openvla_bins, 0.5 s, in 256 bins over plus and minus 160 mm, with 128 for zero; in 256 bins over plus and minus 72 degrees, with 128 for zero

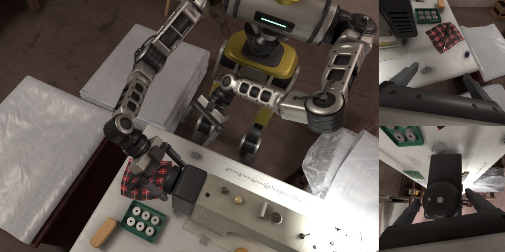R -48 151 758, 65 70 30, 39 -64 66, 110. L 19 18 927, -56 72 41, -64 -69 33, 110. Camera 926, 5 -47 -88

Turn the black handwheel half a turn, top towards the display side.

128 128 128 126 127 128 165 128 128 128 128 128 128 255
